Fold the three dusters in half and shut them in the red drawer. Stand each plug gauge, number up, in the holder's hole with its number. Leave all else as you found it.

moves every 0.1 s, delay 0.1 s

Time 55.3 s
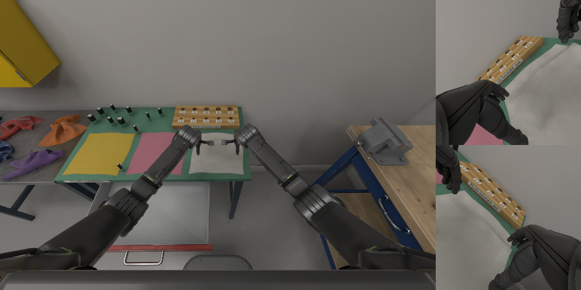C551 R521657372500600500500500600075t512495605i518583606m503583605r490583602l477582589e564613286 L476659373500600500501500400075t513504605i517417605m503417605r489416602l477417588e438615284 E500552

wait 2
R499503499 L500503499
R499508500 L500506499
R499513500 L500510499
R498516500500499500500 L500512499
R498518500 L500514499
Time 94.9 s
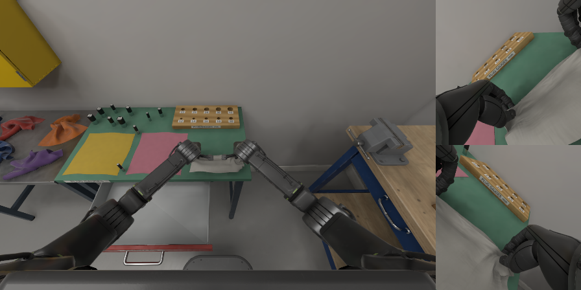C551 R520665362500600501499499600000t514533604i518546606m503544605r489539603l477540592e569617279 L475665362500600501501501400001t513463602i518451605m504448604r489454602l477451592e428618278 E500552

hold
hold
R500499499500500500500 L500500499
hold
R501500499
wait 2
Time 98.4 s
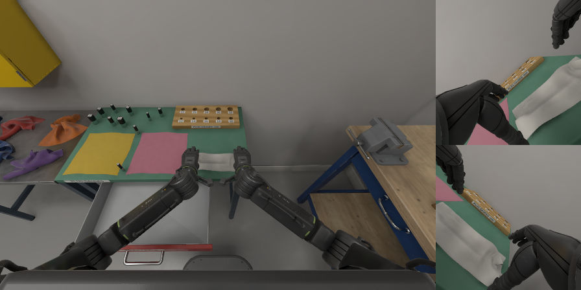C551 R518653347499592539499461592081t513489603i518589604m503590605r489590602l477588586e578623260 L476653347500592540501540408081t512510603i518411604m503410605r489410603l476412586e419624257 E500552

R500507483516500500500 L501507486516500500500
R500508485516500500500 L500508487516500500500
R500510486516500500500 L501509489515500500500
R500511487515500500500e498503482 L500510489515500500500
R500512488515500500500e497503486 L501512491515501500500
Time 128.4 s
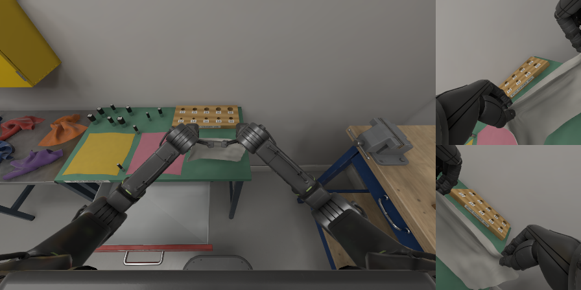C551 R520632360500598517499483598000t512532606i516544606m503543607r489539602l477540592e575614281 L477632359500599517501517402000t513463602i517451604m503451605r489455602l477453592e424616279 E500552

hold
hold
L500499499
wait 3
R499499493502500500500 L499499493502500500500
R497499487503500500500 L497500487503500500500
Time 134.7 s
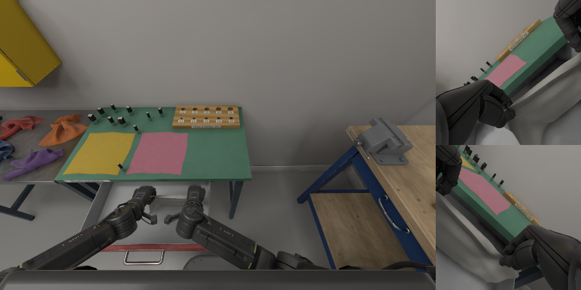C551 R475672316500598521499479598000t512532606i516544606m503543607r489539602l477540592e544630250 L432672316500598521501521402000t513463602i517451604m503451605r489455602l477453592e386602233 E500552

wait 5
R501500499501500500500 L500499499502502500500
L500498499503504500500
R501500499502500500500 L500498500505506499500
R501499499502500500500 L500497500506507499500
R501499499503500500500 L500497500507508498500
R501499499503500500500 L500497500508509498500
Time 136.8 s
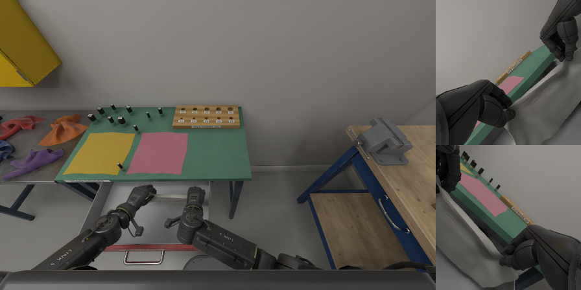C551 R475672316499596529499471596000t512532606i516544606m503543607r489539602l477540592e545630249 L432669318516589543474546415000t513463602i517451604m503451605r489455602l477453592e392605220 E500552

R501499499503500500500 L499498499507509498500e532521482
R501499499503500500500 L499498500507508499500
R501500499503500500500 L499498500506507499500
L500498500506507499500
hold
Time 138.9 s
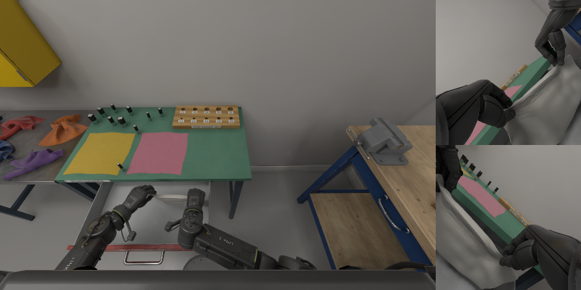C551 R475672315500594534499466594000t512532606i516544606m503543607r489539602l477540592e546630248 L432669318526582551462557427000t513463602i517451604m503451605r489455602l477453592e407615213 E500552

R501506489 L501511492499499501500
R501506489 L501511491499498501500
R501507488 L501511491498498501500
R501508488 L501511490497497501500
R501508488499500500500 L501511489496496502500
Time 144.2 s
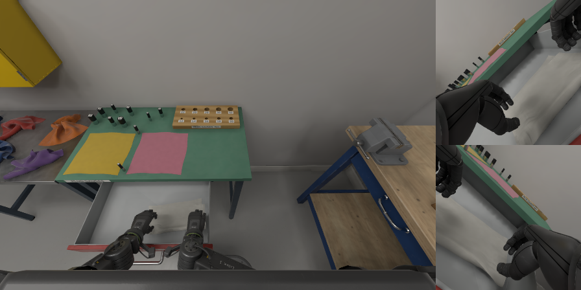C552 R480679293500598519500481598029t513519604i518560605m503560605r489561602l477562592e550626235 L437679293501598518495518402028t513481604i518440606m503440605r489440602l477438592e396599215 E500552

R508467508503500500500t500490500e506501491 L508466507503498500500m500490500r500490500
R510466510504500500500e505501490 L509465509504497500500
R511466512504500500500e503500487 L510465511504497500500
R513467515504500500500e502499488 L512467514504497500500l500499499
R515470519503500500500e503499493 L514470518
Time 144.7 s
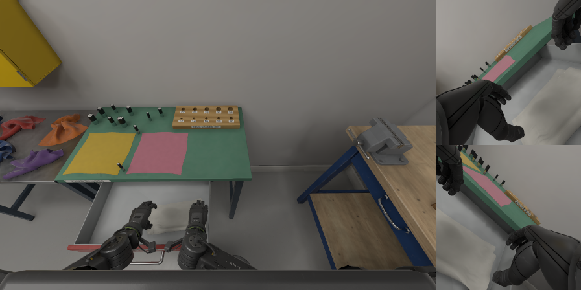C551 R479672299499598522499478598053t513507604i518572605m503572605r489572602l477574592e549631235 L435672298500598522499522402053t513493604i518428606m503428605r489428602l477426592e388600218 E500552

R519474524 L518474523l499498499
R521478528 L520477528501499500500l499497499
R523480531 L523480531l499497499
R524481533 L524481533
R525482534 L525481534l499497499
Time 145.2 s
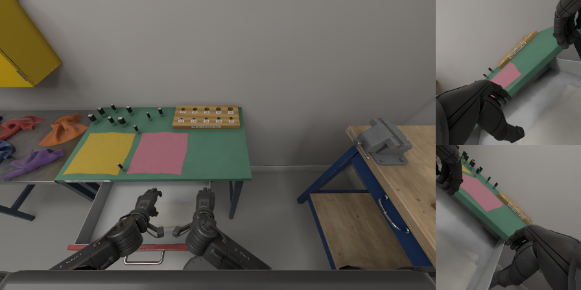C551 R485663308499597523499477597053t513507604i518572605m503572605r489572602l477574592e551631235 L442663308500597524501524403053t513494604i518428606m503428605r489428602l477427592e390604223 E500552

R526482534501500500500 L526481534
R526482535 L526481535
R526481535e513499524 L526482535e519521534
R526481535e513498526 L526482535e520519535
R525482535 L526482535e521517536
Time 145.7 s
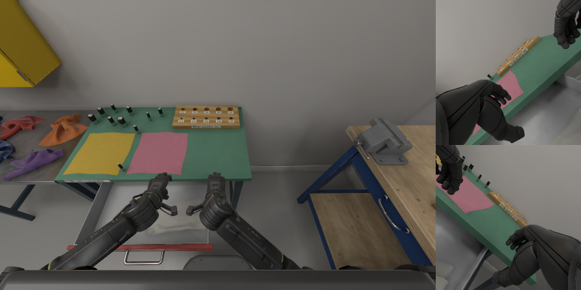C551 R495656321500597524499476597053t513507604i518572605m503572605r489572602l477574592e555631242 L451656321500597524501524403053t513494604i518428606m503428605r489428602l477426592e396612234 E500552

R524483535 L525483535
R524485536e515495530 L524484536
R523486536499500500500e514493532 L523486536499500500500
R522488537497500500500e512492533 L522488537498500500500
R521490537496500500500e508491532 L521490537496500500500
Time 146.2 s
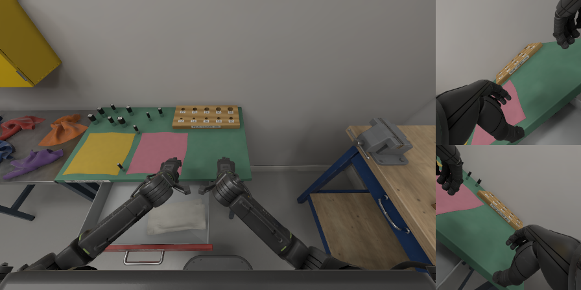C551 R502651334499597524498476597053t513507604i518572605m503572605r489572602l477574592e560630252 L459651333500597523501523403053t513494604i518428606m503428605r489428602l477426592e405618247 E500552

R520492537495500500500 L520492537495500500500
R519493537494500500500 L518493537494500500500
R518495536494500500500 L517494536494500500500
R517495536494500500500 L516495535495500500500
R516496535495500500500 L516495534495500500500
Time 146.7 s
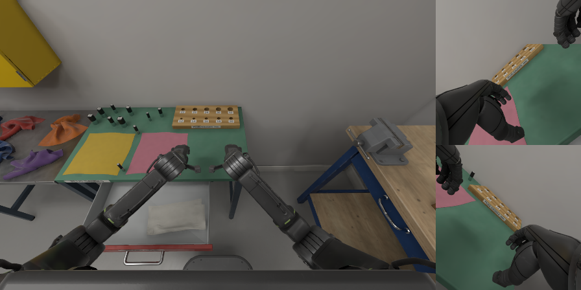C551 R510649349500599516498484599053t513507604i518572605m503572605r489572602l477574592e562626264 L466648348500599516501516401053t513494604i518428606m503428605r489428602l477426592e414620262 E500552

R514496533495500500500e505485532 L515496533495500500500
R514496532495501500500e509482534 L515496532495500500500
R514496530495501500500e508482532 L514496530496500500500
R514496529496501500500e504483528 L513496529496500500500
R513496527496500500500 L512496527496500500500
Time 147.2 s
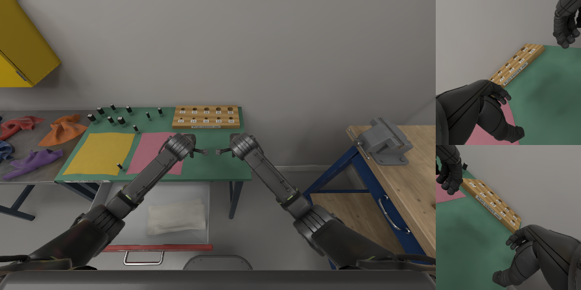C551 R516647361500600509499491600053t513507604i518572605m503572605r489572602l477574592e564621275 L472647361500600509501509400053t513494604i518428606m503428605r489428602l477426592e423618274 E500552

R511497525496500500500 L511496524
R508498517 L508497517498500500500
hold
R502498503
hold
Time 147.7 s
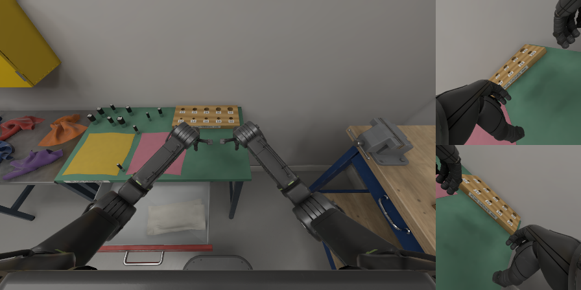C551 R519647368500600505499495600053t513507604i518572605m503572605r489572602l477574592e563616282 L475647368500600505501505400053t513494604i518428606m503428605r489428602l477426592e430615282 E500552

hold
hold
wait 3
R499499498 L499500499
hold
hold
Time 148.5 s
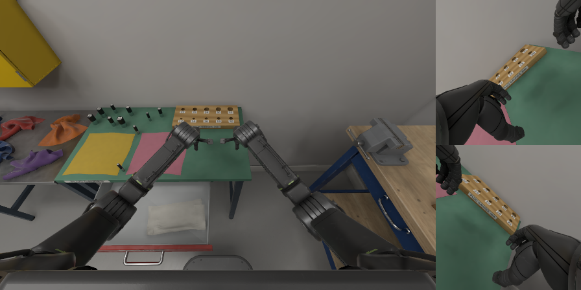C551 R519647369500600505499495600053t513507604i518572605m503572605r489572602l477574592e563616282 L475647368500600505501506400053t513494604i518428606m503428605r489428602l477426592e430615282 E500552

hold
hold
L500499499 B500503500
B500511500
B500522501
B500534501
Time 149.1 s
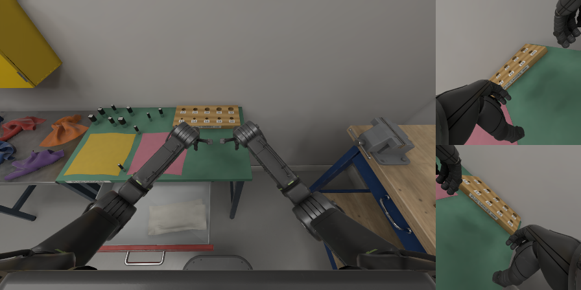C551 R517647369499600505499495600053t513507604i518572605m503572605r489572602l477574592e562616282 L474647368499600505501505400053t513494604i518428606m503428605r489428602l477426592e428615282 E500552

B500545501
B500554501
B500560502
B500565502
B500567502
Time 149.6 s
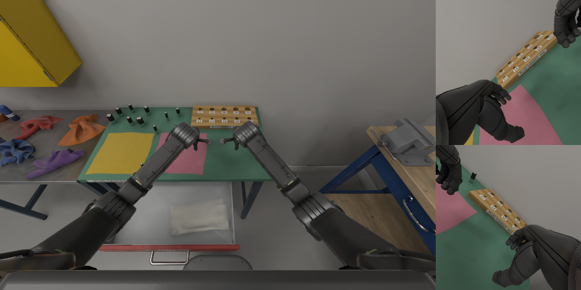C552 R516644364500600505500495600053t513507604i518572605m503572605r489572602l477574592e563614278 L472645364500600505500505400053t513494604i518428606m503428605r489428602l477426592e429613279 E500552

B500566502
B500563502
B500558501
B500550501
B500540501
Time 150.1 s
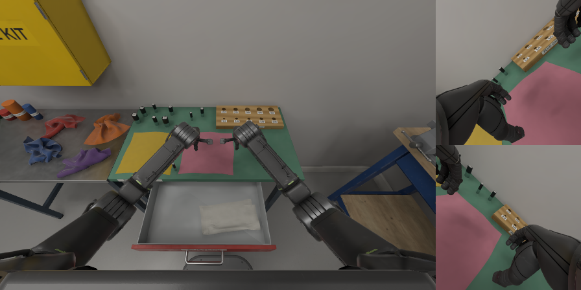C552 R520642366500600505499495600053t513507604i518572605m503572605r489572602l477574592e568612279 L476643365500600505501505400053t513494604i518428606m503428605r489428602l477426592e434611279 E500552

B500530501
B500518501
hold
hold
hold
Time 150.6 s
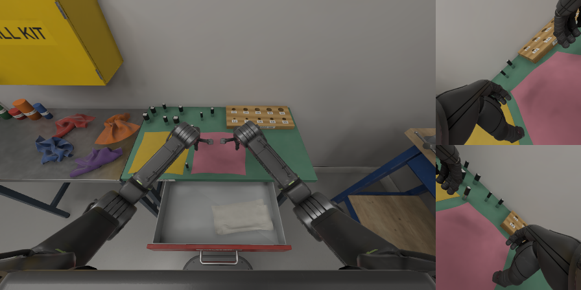C552 R518641368500600505502495600053t513507604i518572605m503572605r489572602l477574592e560610280 L474641368500600505499505400053t513494604i518428606m503428605r489428602l477426592e427609284 E500552

hold
hold
R499502500 L499503500
R500506501 L501506501
R502509501 L503509503
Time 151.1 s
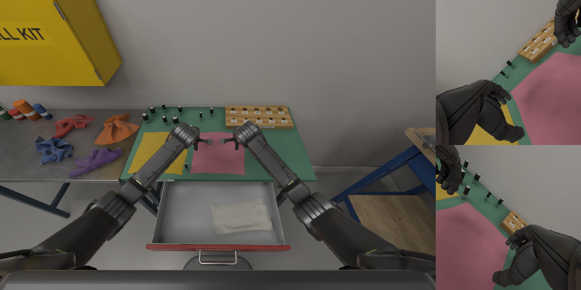C552 R521643365500600505499495600053t513507604i518572605m503572605r489572602l477574592e566613279 L477643365500600505501505400053t513494604i518428606m503428605r489428602l477426592e432611279 E500552

R503511502 L503511504499500500500
R502513502499501500500 L502512504
R502514502e501497504 L502513504499501500500
R502514503e503495506 L503514504
R503515503e505494507 L503515505
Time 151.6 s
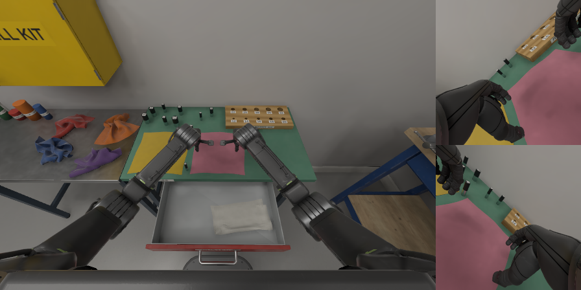C552 R522648367500600504500496600053t513507604i518572605m503572605r489572602l477574592e565613279 L478648367500600504501504400053t513494604i518428606m503428605r489428602l477426592e434611280 E500552

R503515504 L504515505
R503516503499500500500 L503516505499501500500
R503517503 L503516505
R502517503 L503516505
R502517502 L503516505
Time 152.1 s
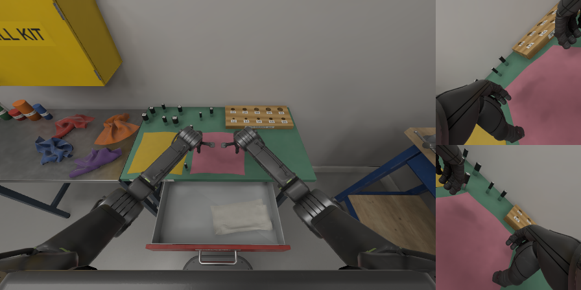C552 R523655368500600503500497600053t513507604i518572605m503572605r489572602l477574592e566611281 L479654369500600503500503400053t513494604i518428606m503428605r489428602l477426592e437611281 E500552

R501517502500501500500 L502516504
R501516501 L501516502
R500516500 L501515501500500499500
R500515499 L500515500
R500514499500500500500 L500514499
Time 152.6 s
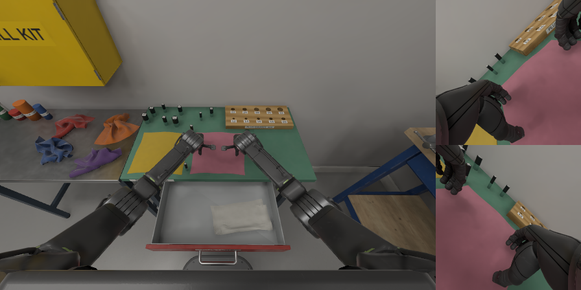C552 R523661369500600503501497600053t513507604i518572605m503572605r489572602l477574592e564612281 L480661371500600503500503400053t513494604i518428606m503428605r489428602l477426592e440611282 E500552

R500512499 L500513499500500500500
R500511499 L500511498
L500508499
hold
hold
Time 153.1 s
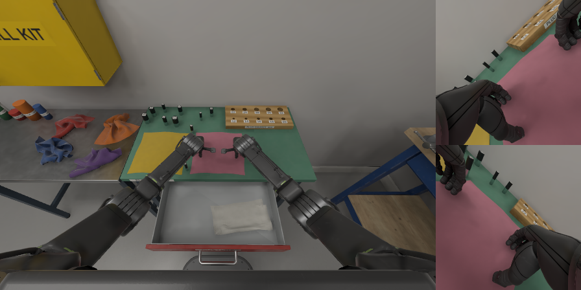C552 R523666369500600503501497600053t513507604i518572605m503572605r489572602l477574592e563612280 L480665371500600503500503400053t513494604i518428606m503428605r489428602l477426592e441611281 E500552

hold
hold
R500501500t500504500i500498500m500499500r500495500l500495500 L500501500t500496500i499501500m500501500r500505500l500503500
R501501501t500510500i500495500m500498500r500494500l500494500 L500501501t501489500i499505500m500503500r500506500l500505500
R501501502t500503500i500499500m500499500r500496500l500497500 Lt500498500i499500500m500501500r500503500l500502499
R501501503t501512499i500495500m500497499r500497500l500498500 L500501502t501486499i500506499m500503499r500503500l499502498
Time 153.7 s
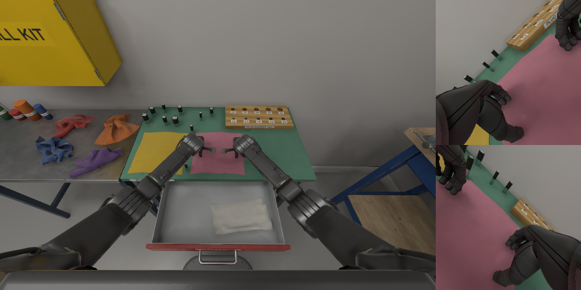C552 R523666370500600502501498600051t512507604i518570605m503571605r489568602l477569592e562612281 L480665371500600502500502400052t512493604i517430606m503429605r489431602l478431593e442611282 E500552

R501501504t500502500i500498500m500498500r500499500l501500500 L500501503t502474496i500511499m500507499r500503500l499502498
R501501504t500505500r500497500l500497500 L500501504t502471495i500513499m500507499
Rt501515499i500493500m500496500r500496500l500496500 L500501504t500505500i500500501m500503500
R501501503t500501500i500496500m500495500r500497500l500497500 L501500503t499511503i500497501m500501501r500502500l500502500
R502501503t500501500m500495500 L501500502t499512503m500501501
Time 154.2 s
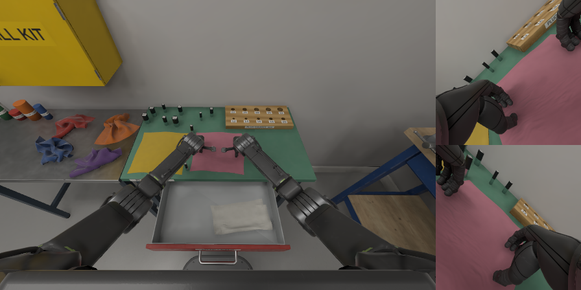C552 R523666371500600502501498600043t513510605i518563605m503567605r490564602l477565592e562612282 L481666373500600503500503400026t513477603i517441605m503436604r489435602l477434592e443611283 E500552

R502501504t500507500i500497500m500498500r500495500l500495500 L501501502t500503501i501500500r500503500l500503500
Rt500504500i500498500m500498500r500498500l500499500 L500501502t500498500i500504499m500501500r500506500l500505500
R502501503t500501500i500497500m500495500r500497500l500497500 L500501502t500499500i500504500m500503500r500503500l500503500
R501501503t500510499i500496499m500497499r500496500l500496500 L500501502t501497500i500502500m500501500r500505500l500505500
R501501504t499503500i500499500m500499500r500499500l500498500 L501501503t501488497i500505499m500503499
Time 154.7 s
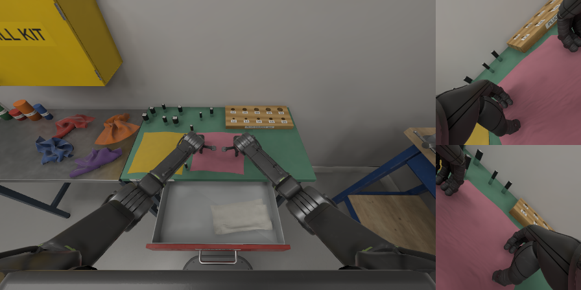C552 R524666372500600502501498600041t514507605i518560605m503561605r490560602l477562592e561611283 L481665374500600503500503400030t512482604i517441605m503438605r489441602l477439592e443610284 E500552

Rt499505500i500499500m500499500r500499500l500498500 Lt501498500i500502500m500501500r500501500l500501500
Rt500516499i500493499m500496500r500496500l500495500 Lt501488498i500506499m500503500r500503500l500503500
Rt499503500i500501500m500499500r500501500l500501500 Lt500502501i500497501m500501501r500498500l500497500
Rt500514499i500496500m500498500r500497500l500497500 L500501500m500501500
R501501500t500506499i500501500r500502500l500502500 Lt500504501l500497500
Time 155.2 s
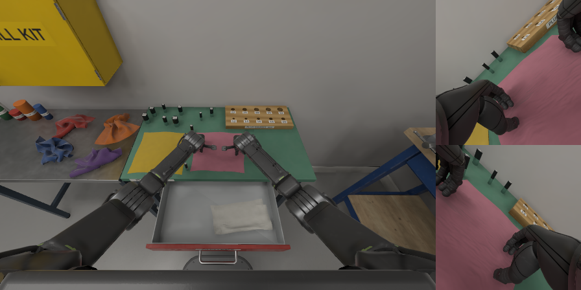C552 R524666373500600502501498600034t513510605i518556605m503558605r490557602l477558592e561610284 L481665374500600503500503400023t512478604i518444605m503441605r489443602l477441592e444609285 E500552

Rt501518497i500493498m500496499r500495500l500495500 Li500499500
Rt500507500i500499500m500499500r500501500l500501500 Lt501504501
Rt500516497i500494499m500497499r500495500l500496500
Rt499501501i500507502m500503501r500505500l500505500
Ri500507501 Lt501504500
